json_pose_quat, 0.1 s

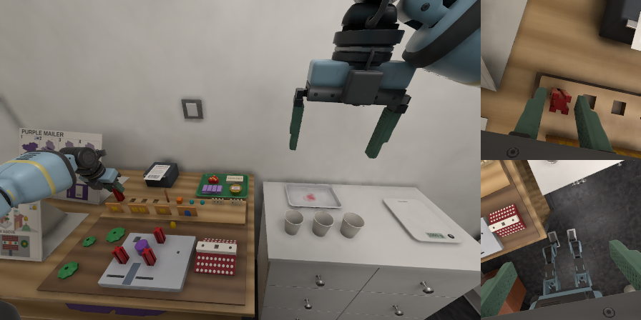R 426 -73 441, 0 0 -100, 0 -100 0, 110. L 569 628 86, 34 5 -94, 15 -99 0, 34. Base. Camera 142 19 579, 82 18 -54, 21 -98 0
{"right": {"position": [0.426, -0.073, 0.441], "rotation": [0.000, -1.000, 0.001, 0.000], "gripper": 0.110}, "left": {"position": [0.569, 0.628, 0.086], "rotation": [0.014, -0.982, -0.074, -0.175], "gripper": 0.034}, "base": [0.000, 0.000, 0.000]}

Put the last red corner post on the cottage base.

{"left": {"position": [0.568, 0.629, 0.086], "gripper": 0.012}}
